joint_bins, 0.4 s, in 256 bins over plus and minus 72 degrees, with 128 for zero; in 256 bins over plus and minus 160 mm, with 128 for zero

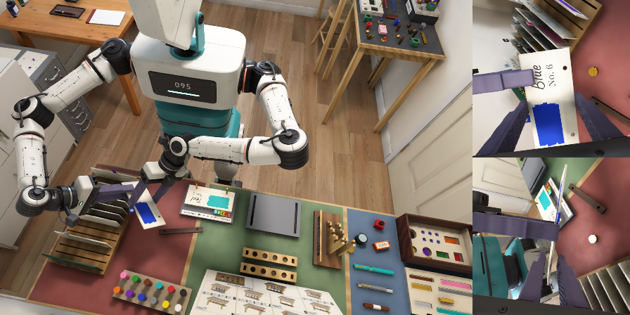R joints 75 41 -76 76 -52 98 -4, 417 -135 191, -51 57 -64, 43 -47 -77, 20. L joints 103 20 -109 120 -126 51 -19, 435 -79 177, 43 -47 -77, -52 56 -64, 79. Torso joints 385. Base. Camera 743 226 1032, -53 -4 -85, -16 99 5

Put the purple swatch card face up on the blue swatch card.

133 131 129 127 124 136 121 40 129 129 128 129 131 131 129 138 128 128 128 128
